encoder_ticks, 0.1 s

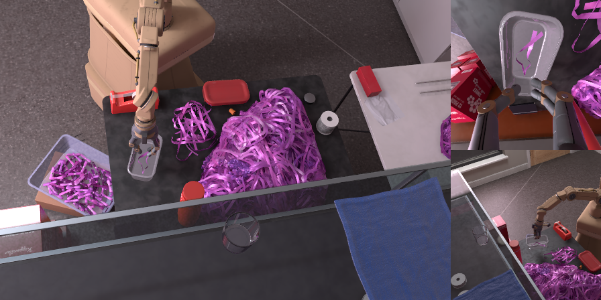R joints 42 61 61 -14 52 -105, 405 -311 101, 18 -16 -97, 64 77 -1, 14, tips 0 -15 122, 10 14 123, -10 14 123. Torso joints 171. Camera 914 -679 1445, -24 38 -89, 66 74 14
2525,2739,2741,1888,2638,850,14,0,-15,122,10,14,123,-10,14,123,171

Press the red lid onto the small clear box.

2515,2720,2778,1885,2615,889,27,0,-24,122,10,22,123,-10,22,123,171
